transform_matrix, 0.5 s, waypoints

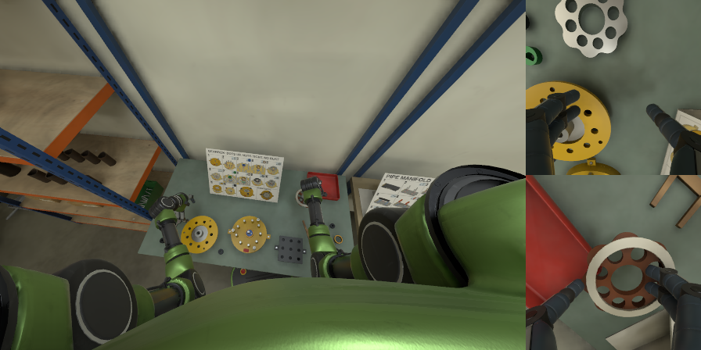R 447 -341 898, 0 0 -100, -66 76 0, 79, tips 0 -47 144, 12 49 146, -12 49 146. L 471 323 911, -2 1 -100, 92 -40 -2, 88, tips 0 53 146, 12 -52 147, -12 -52 147. Base. Head -11 60. Camera 99 -12 1828, 49 -9 -87, -19 -98 0
right matrix: -0.755 -0.655 0.000 0.447 -0.655 0.755 -0.002 -0.341 0.001 -0.001 -1.000 0.898; gripper: 0.079; thumb: 0.000 -0.047 0.144; index: 0.012 0.049 0.146; middle: -0.012 0.049 0.146
left matrix: 0.400 0.916 -0.017 0.471 0.916 -0.400 0.007 0.323 -0.001 -0.018 -1.000 0.911; gripper: 0.088; thumb: 0.000 0.053 0.146; index: 0.012 -0.052 0.147; middle: -0.012 -0.052 0.147
base: 0.000 0.000 0.000
head: -0.186 1.050

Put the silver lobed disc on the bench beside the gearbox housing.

right matrix: -0.820 -0.573 -0.007 0.486 -0.573 0.819 0.015 -0.418 -0.003 0.017 -1.000 0.901; gripper: 0.064; thumb: 0.000 -0.006 0.135; index: 0.012 0.014 0.141; middle: -0.012 0.014 0.141
left matrix: 0.448 0.894 -0.009 0.487 0.894 -0.448 0.004 0.419 0.000 -0.010 -1.000 0.871
